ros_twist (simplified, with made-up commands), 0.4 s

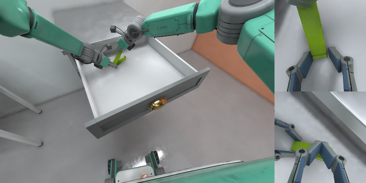R 722 1 92, 49 47 -73, 77 -62 12, 0. L 683 42 16, 44 -47 -77, -73 -69 0, 32. Base. Camera 118 -13 466, 60 -10 -80, -17 -99 0

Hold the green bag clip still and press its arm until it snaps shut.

right_twist: {linear: {x: 0.000, y: 0.000, z: 0.000}, angular: {x: 0.00, y: 0.00, z: 0.00}}
right_gripper: {position: 0.000}
left_twist: {linear: {x: -0.001, y: 0.000, z: -0.002}, angular: {x: 0.00, y: 0.00, z: 0.00}}
left_gripper: {position: 0.024}
cmd_vel: {linear: {x: 0.000, y: 0.000}, angular: {z: 0.000}}
